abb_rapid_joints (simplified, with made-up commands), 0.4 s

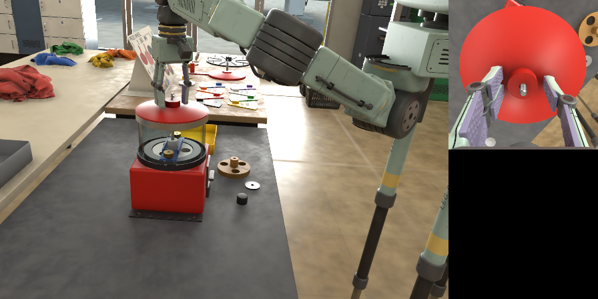R joints -43 113 79 95 -114 -98 2, 712 -82 280, 0 0 -100, -85 -52 0, 53. Torso joints 616. Base. Camera 568 794 554, 1 -91 -42, -100 -4 6
MoveAbsJ [-42.5,112.9,78.8,95.3,-114.3,-98.2,1.9], v10, fine, tool0;
g_MoveTo 53.2;
Set_torso [615.5];
Set_base [0.0,0.0,0.0];

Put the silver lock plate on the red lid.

MoveAbsJ [-42.0,114.9,76.6,92.6,-116.1,-101.1,2.5], v80, fine, tool0;
g_MoveTo 59.6;
